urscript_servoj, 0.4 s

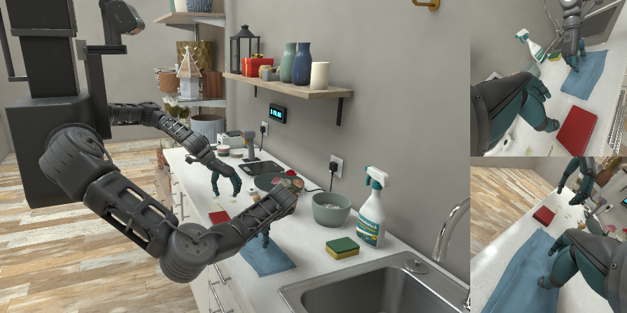R joints 46 37 -51 81 88 -72 -62, 549 -160 952, 1 0 -100, 2 100 0, 34, tips 15 13 124, 15 80 125, 6 43 74, -10 40 66. L joints 79 46 -96 118 43 -51 53, 504 56 1034, 8 -5 -100, -82 57 -10, 52, tips 15 -13 124, 21 -81 125, 4 -80 126, -13 -81 121. Torso joints 457. Base. Camera 134 -1006 1571, 34 88 -33, 93 -36 0
servoj([0.7955, 0.6540, -0.8947, 1.4198, 1.5277, -1.2644, -1.0890]) # right
rq_move(165) # right
set_thumb([0.015, 0.013, 0.124]) # right
set_index([0.015, 0.080, 0.125]) # right
set_middle([0.006, 0.043, 0.074]) # right
set_ring([-0.010, 0.040, 0.066]) # right
servoj([1.3795, 0.7987, -1.6830, 2.0531, 0.7492, -0.8877, 0.9266]) # left
rq_move(116) # left
set_thumb([0.015, -0.013, 0.124]) # left
set_index([0.021, -0.081, 0.125]) # left
set_middle([0.004, -0.080, 0.126]) # left
set_ring([-0.013, -0.081, 0.121]) # left
set_torso([0.457])
set_base([0.000, 0.000, 0.0000])

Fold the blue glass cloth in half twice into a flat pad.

servoj([0.7949, 0.6144, -0.9081, 1.3446, 1.5416, -1.2885, -1.2067]) # right
rq_move(172) # right
set_middle([0.004, -0.081, 0.126]) # left
set_ring([-0.012, -0.080, 0.121]) # left
